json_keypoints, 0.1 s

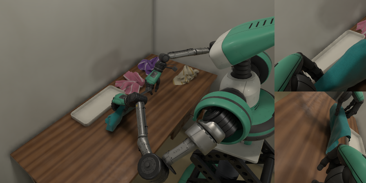R 516 -100 861, 0 -1 -100, 21 98 -1, 12, tips 15 28 124, 15 65 125, 6 44 74, -10 40 66, -22 39 59. L 573 160 903, 28 -4 -96, -95 14 -28, 27, tips 19 -18 125, 19 -61 127, 5 -58 127, -13 -54 122, -28 -50 109. Base. Camera -20 814 1708, 46 -63 -62, -83 -56 -4
{"right": {"points": [515.7, -99.0, 981.0, 512.4, -115.7, 861.1, 519.0, -84.5, 860.8], "thumb": [14.9, 27.7, 124.2], "index": [15.4, 65.4, 125.4], "middle": [6.3, 43.8, 74.3], "ring": [-10.1, 40.2, 66.0], "little": [-21.6, 39.2, 59.2]}, "left": {"points": [539.4, 164.3, 1018.3, 551.1, 163.4, 896.6, 595.4, 156.9, 909.9], "thumb": [19.4, -17.8, 125.4], "index": [19.4, -61.1, 127.0], "middle": [4.5, -58.0, 127.3], "ring": [-13.2, -53.6, 121.8], "little": [-27.7, -50.1, 109.4]}, "base": [0.0, 0.0, 0.000]}

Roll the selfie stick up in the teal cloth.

{"right": {"points": [515.6, -98.9, 981.2, 512.2, -115.8, 861.4, 518.9, -84.4, 861.0], "thumb": [15.3, 27.2, 124.1], "index": [15.3, 65.5, 125.2], "middle": [6.2, 43.6, 74.2], "ring": [-10.1, 40.2, 65.8], "little": [-21.3, 39.4, 58.5]}, "left": {"points": [522.3, 164.1, 1002.7, 537.7, 162.7, 882.6, 568.2, 158.2, 890.8], "thumb": [18.2, -54.9, 114.4], "index": [20.2, -41.1, 120.0], "middle": [4.9, -45.7, 121.8], "ring": [-12.4, -49.3, 119.9], "little": [-27.6, -50.1, 109.4]}, "base": [-0.1, 0.0, 0.000]}
